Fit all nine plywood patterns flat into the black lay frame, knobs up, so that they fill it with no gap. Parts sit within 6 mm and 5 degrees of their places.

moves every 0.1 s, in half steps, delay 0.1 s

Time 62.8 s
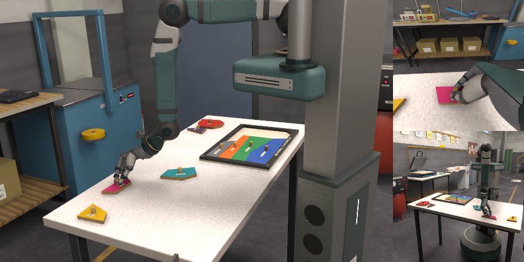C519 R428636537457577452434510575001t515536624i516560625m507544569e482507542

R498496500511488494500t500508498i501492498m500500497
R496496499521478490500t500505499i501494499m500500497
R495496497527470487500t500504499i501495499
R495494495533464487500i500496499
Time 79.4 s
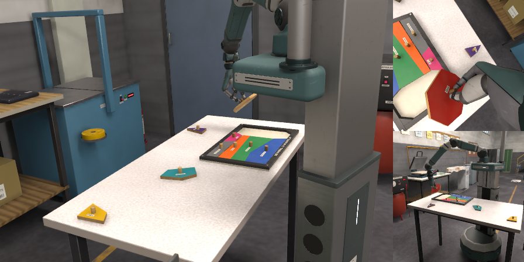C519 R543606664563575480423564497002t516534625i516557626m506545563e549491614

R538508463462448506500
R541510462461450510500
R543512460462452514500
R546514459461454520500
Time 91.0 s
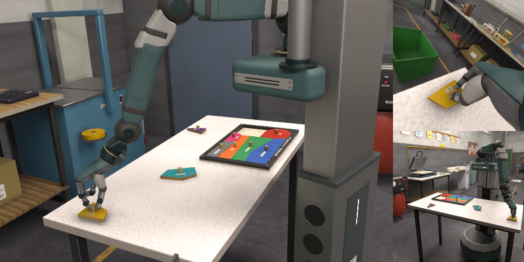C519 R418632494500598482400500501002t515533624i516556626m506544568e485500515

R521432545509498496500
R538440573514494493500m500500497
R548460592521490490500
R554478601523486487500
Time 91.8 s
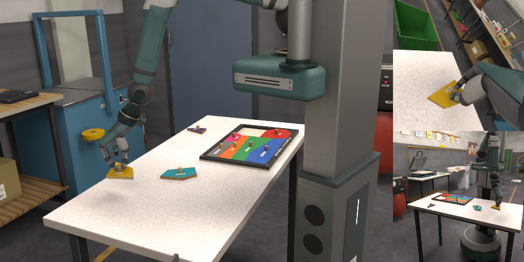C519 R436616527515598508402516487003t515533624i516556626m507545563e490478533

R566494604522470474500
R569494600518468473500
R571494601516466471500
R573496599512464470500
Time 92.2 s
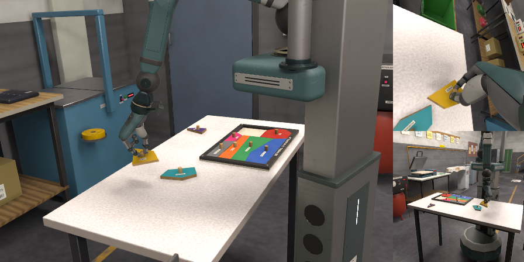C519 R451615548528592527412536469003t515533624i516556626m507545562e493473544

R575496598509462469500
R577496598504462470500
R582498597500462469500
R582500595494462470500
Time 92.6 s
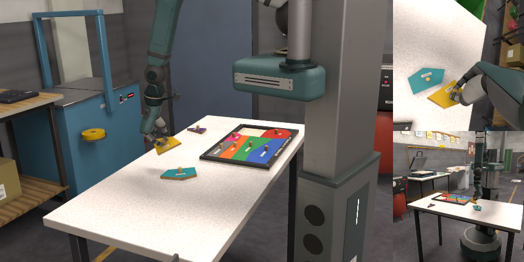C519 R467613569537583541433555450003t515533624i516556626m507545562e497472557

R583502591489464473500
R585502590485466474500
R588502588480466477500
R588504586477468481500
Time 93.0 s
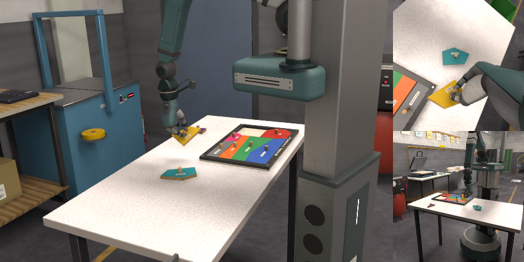C519 R485613588542579545460561431003t515533624i516556626m507545562e503474572

R589506584475472484500
R589506582470474488500
R589506580469478491500
R590506578468480495500
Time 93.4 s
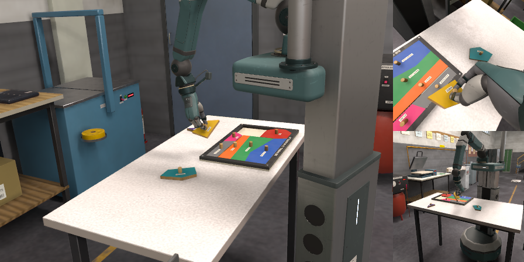C519 R504614607541583538482548414003t515533624i516556626m507545562e513479589

R590506576467484499500
R593506575467486503500
R595506575468490507500
R595508575469494512500
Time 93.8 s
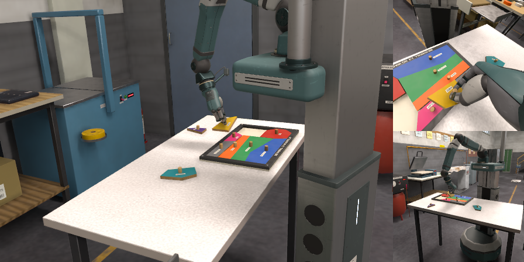C519 R525616623536591521492526404003t515533624i516556626m507545562e529486604

R595514573473496513500
R591520570474498515500
R580528558481502512500
R562532546488504510500
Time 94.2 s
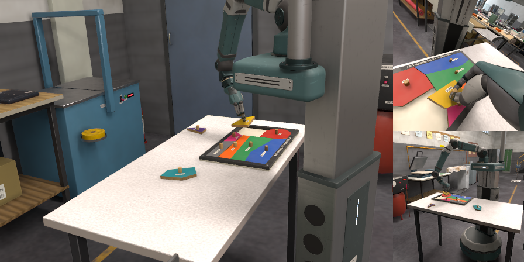C519 R545619638526596503492505400003t515533624i516556626m507545562e546499615

R539534529492502507500
R519530516
R505524507
R500514502500500500500
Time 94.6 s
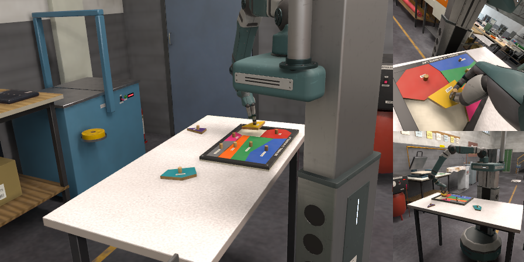C519 R553625643522597497491499400003t515533624i516556626m507545562e551508617

R498506500
hold
hold
R500500500
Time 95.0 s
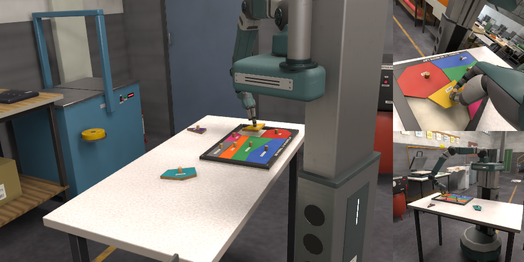C519 R553627643522597497491499400003t515533624i516556626m507545562e551509617

R500502500
R500510498502500500500
R500518498
R500526500502498502500
R500528500
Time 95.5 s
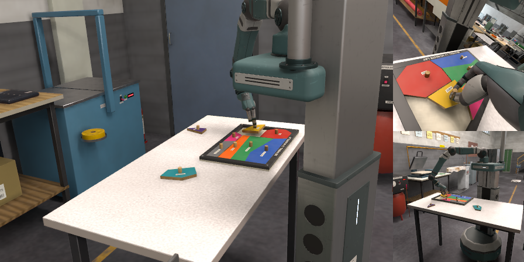C519 R553630643522598498491500400003t515533624i516556626m507545562e551512618

R501524496
R504516493
R504506491
R504502489
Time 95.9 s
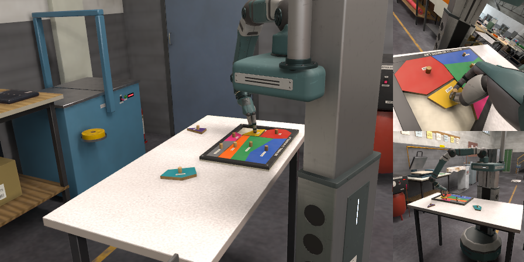C519 R553634642521598498491500400003t515533624i516556626m507545562e551514618

R504500491
R504500493
hold
hold
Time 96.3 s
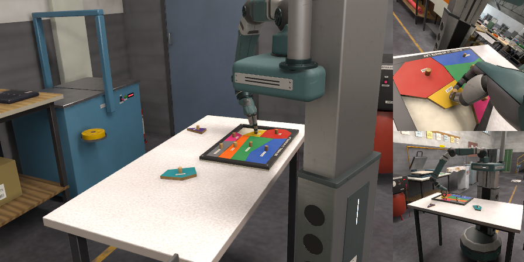C519 R554634641521598499491500400003t515532624i516556625m507545562e552513618

R500500498
hold
Rt501506498i501496498
Rt500502499i500499499
Rt500499500i500501500
Rt500497500i499503500
Rt500495500i499505500
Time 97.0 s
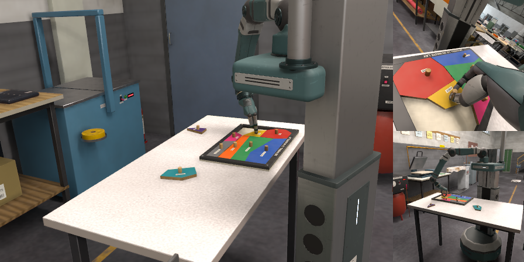C519 R554634641521598498491500400005t515530624i516556625m507545562e552513618

Rt500490500i499513500m500499505
Rt500492500m500499504
Rt500498500m500499508
Rm500500504
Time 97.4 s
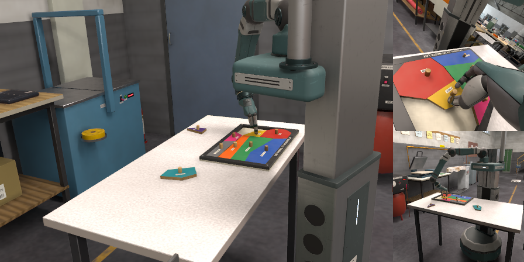C519 R554634641521598498491500400019t515522624i515568625m507544566e552513618

Rm500500506
R500498500m500500505
R500490500m500499503
R498478502500502498500m500500502
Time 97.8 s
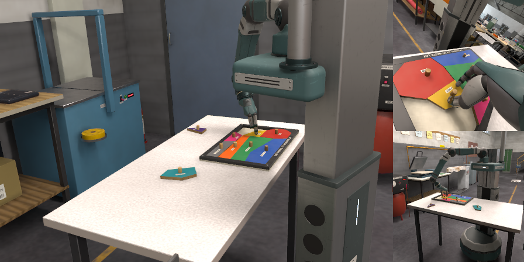C519 R554634641521598498491500400018t515524624i515570625m507543573e552512618

R486462507506506493500
R475452513513512488500
R459460518523524480500
R448472522530536474500
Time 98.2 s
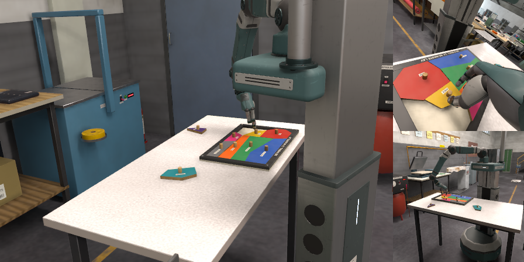C519 R550626643527596503485508401018t515524624i515570625m507543574e548503616

R446484523534544474500
R452490523536548477500
R459492522535552481500
R461492522534554485500
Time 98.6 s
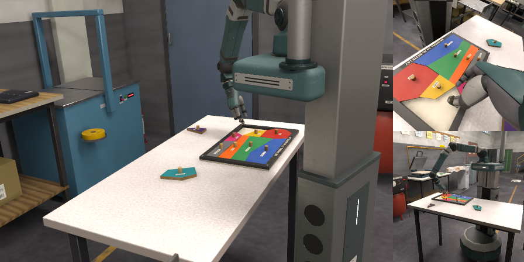C519 R540622648547587514458536416018t515524624i515570625m507543574e541498613

R463494521533554489500
R465494519532556493500
R467494520531558496500
R469494520529558498500
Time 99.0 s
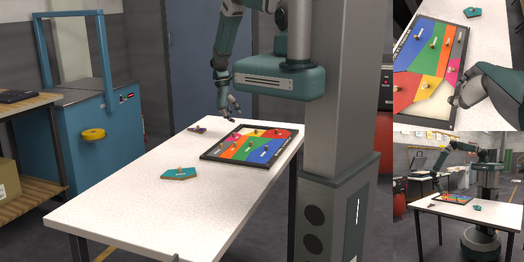C519 R532620652559580512434557450018t515524624i515570625m507543574e538494611

R471496520528558502500
R471498520526558503500
R470498518525560507500
R470498518525560509500
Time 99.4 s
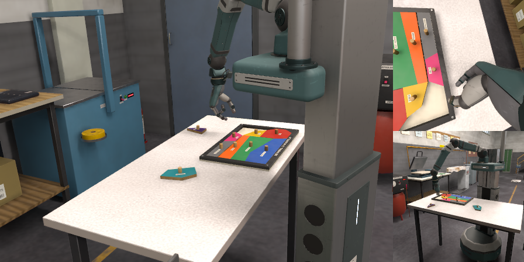C519 R525620656561579501421561494018t515524624i515570625m507543574e536491610

R472498519524558513500
R472498519521558515500
R472500517521560519500
R474502515520558521500
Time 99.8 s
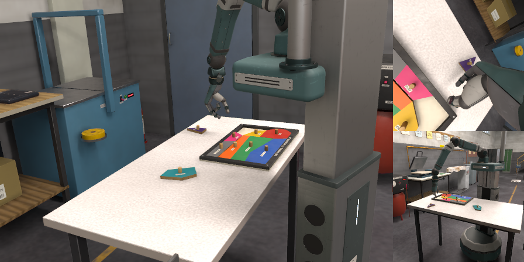C519 R518619659551586490423550538018t515524624i515570625m507543574e536488609

R474504515518558522500
R472504515517558526500
R472504515517556528500
R470504514516554530500
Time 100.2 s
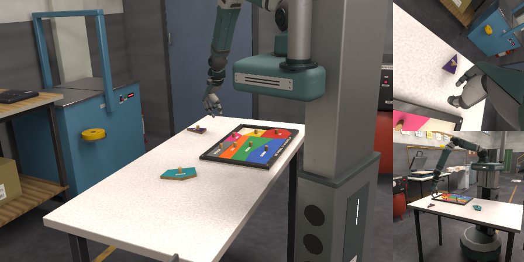C519 R512621662528595484440531574018t515524624i515570625m507543574e536487608

R470506514513554533500
R468510514513552535500
R466512515512550539500
R464514515510548539500
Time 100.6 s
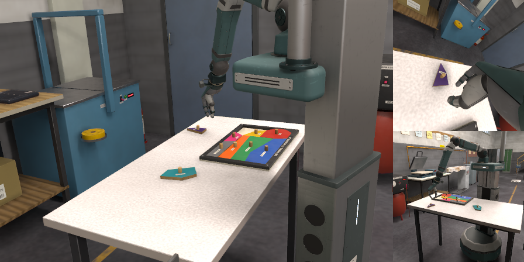C519 R504622666498599488468511594018t515524624i515570625m507543574e534490608

R465514513509540537500
R467514511506532532500
R471512510505524526500
R478512508503516517500
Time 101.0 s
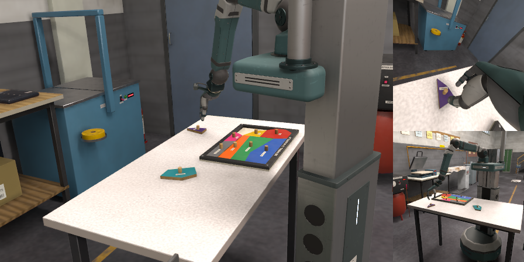C519 R496625669471596497494501600018t515524624i515570625m507543574e532496609

R487510505502508511500
R493510503
R498506502502502502500
hold
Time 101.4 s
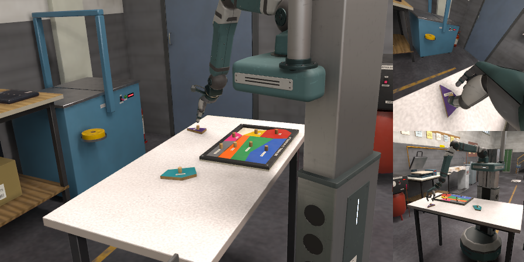C519 R493627670464593500499500600018t515524624i515570625m507543574e531499609

hold
R500510500t500505500i500495500
R498520500
R498532500t500505500
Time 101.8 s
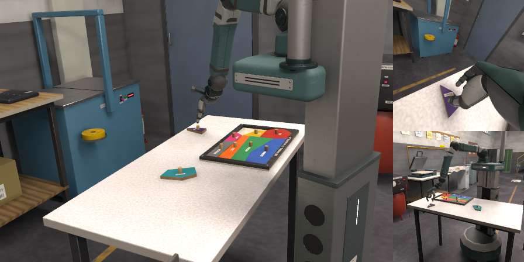C519 R493629670464593500500500600015t515526624i515568625m507543574e531501610

R500536500t500505500i500495500
R502530500i500495500
R502518500t499504500i500495500
R500506500t500504500i501495500
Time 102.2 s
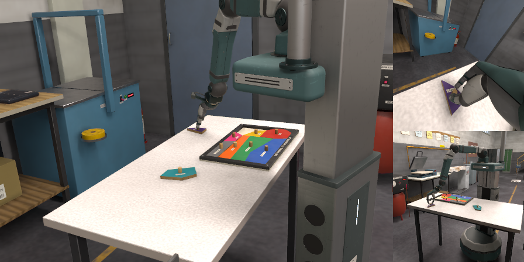C519 R493635670464593500500500600006t516531624i515562625m507543574e530506610

Rt500505500i501495500
Rt500505500i501495500
Rt500503499i500497499
Rt501506497i501493497m500500498
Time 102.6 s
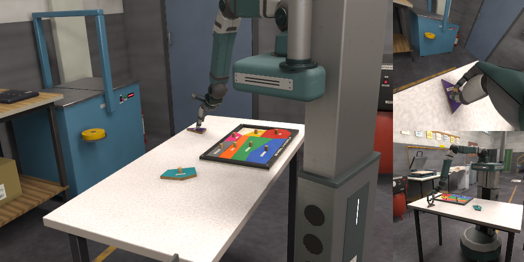C519 R493635670464593500500500600002t515534625i516559626m507543574e530506610

Rt501508497i501492497m500500497
Rt500509497i501492497
R500500500i501492498m500500497
R500500500498498498500m500500497
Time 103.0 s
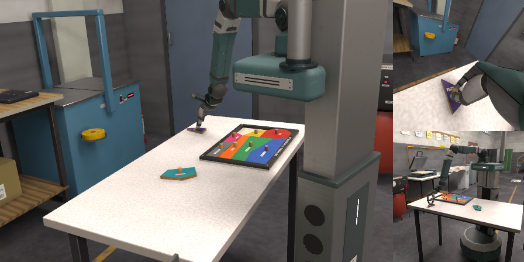C519 R493635670464593500500500600001t515534624i516558625m507543571e530507610

R500500500499496496500t501508498m500500497
R498498500500492492500
R496496499501484486500m500500497
R496496501503474478500
